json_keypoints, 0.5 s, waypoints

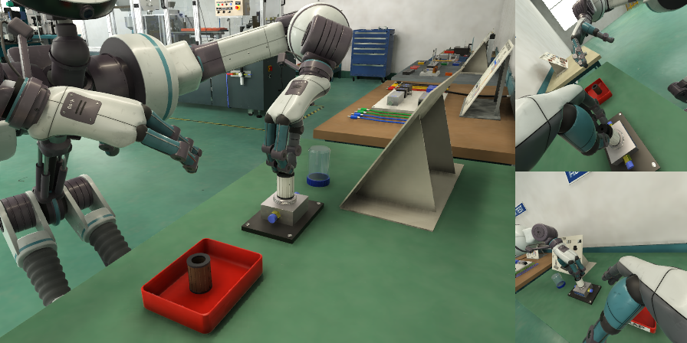R 505 -42 202, -31 65 -70, 90 43 0, 119, tips 22 -14 152, 30 130 154, 6 130 154. L 569 219 125, 1 -1 -100, -16 99 -1, 16, tips 22 -39 153, 34 -77 154, 8 -74 153. Camera 1020 -345 393, -64 68 -37, 73 68 -2
{"right": {"points": [541.7, -119.5, 285.3, 441.9, -71.9, 201.6, 567.1, -11.6, 202.0], "thumb": [21.7, -13.5, 151.9], "index": [29.8, 129.7, 153.5], "middle": [5.7, 130.1, 154.4]}, "left": {"points": [568.2, 220.0, 245.4, 566.5, 236.5, 125.2, 572.4, 201.2, 125.6], "thumb": [22.2, -39.0, 153.1], "index": [33.8, -76.8, 154.1], "middle": [8.3, -73.6, 152.6]}}

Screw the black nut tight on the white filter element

{"right": {"points": [541.8, -120.5, 285.4, 441.9, -72.7, 201.8, 567.2, -12.4, 202.3], "thumb": [21.9, -13.0, 151.9], "index": [29.7, 129.7, 153.6], "middle": [5.8, 129.5, 154.4]}, "left": {"points": [568.9, 217.0, 246.4, 572.4, 234.4, 126.2, 562.8, 197.5, 126.6], "thumb": [21.5, -37.9, 153.2], "index": [33.9, -78.1, 154.3], "middle": [8.3, -74.5, 153.1]}}
